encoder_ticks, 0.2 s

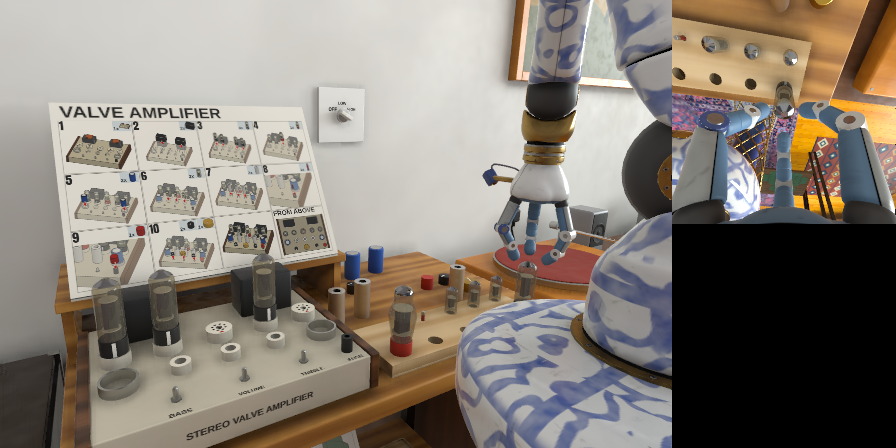R joints -17 16 -54 135 23 36 58, 343 -164 932, 1 0 -100, -37 -93 0, 40, tips 0 -28 146, 24 14 146, -24 14 146. Torso joints 547. Base. Camera -84 456 1151, 84 -48 -25, -49 -87 1
1853,2230,1437,3587,2313,2461,2703,40,0,-28,146,24,14,146,-24,14,146,547,0,0,2048

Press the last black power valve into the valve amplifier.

1887,2254,1468,3594,2354,2439,2668,40,0,-27,146,24,14,146,-23,14,146,547,0,0,2048
